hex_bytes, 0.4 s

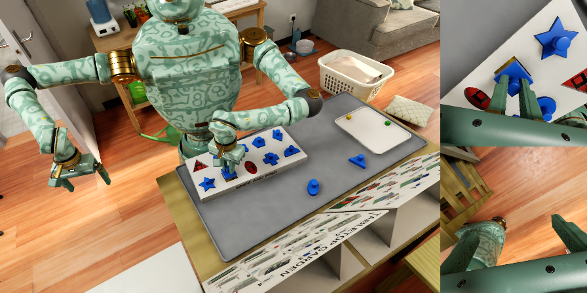R -495 668 488, 0 100 0, -98 0 -18, 110. L -36 711 556, 0 100 0, -86 0 51, 17. Base. Camera 789, -7 73 68, 100 9 0

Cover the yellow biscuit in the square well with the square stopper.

8008008008008008000008077E885E800800800FF5800800800
